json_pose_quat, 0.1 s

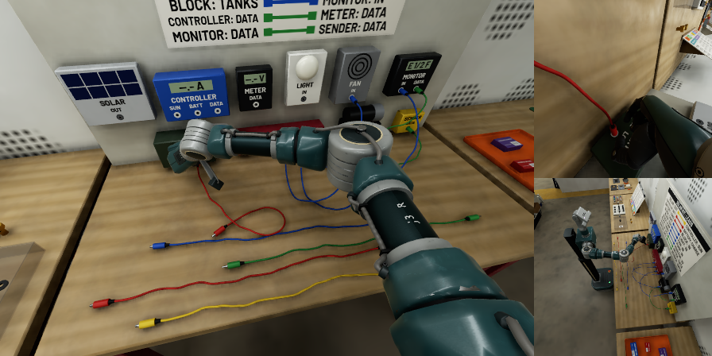R 704 85 58, 76 -23 -60, -1 93 -37, 14, tips 18 26 106, 17 68 107, 7 43 71, -10 41 61, -22 40 55. Base. Head -12 45. Camera 134 -19 522, 69 -15 -71, -21 -98 0
{"arm": {"position": [0.704, 0.085, 0.058], "rotation": [0.411, -0.084, 0.892, -0.170], "gripper": 0.014, "thumb": [0.018, 0.026, 0.106], "index": [0.017, 0.068, 0.107], "middle": [0.007, 0.043, 0.071], "ring": [-0.010, 0.041, 0.061], "little": [-0.022, 0.040, 0.055]}, "base": [0.000, 0.000, 0.000], "head": [-0.210, 0.784]}

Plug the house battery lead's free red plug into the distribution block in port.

{"arm": {"position": [0.687, 0.084, 0.071], "rotation": [0.361, -0.036, 0.920, -0.147], "thumb": [0.017, 0.026, 0.106], "middle": [0.007, 0.043, 0.074], "ring": [-0.010, 0.040, 0.065], "little": [-0.021, 0.039, 0.058]}, "base": [0.000, 0.000, 0.001]}
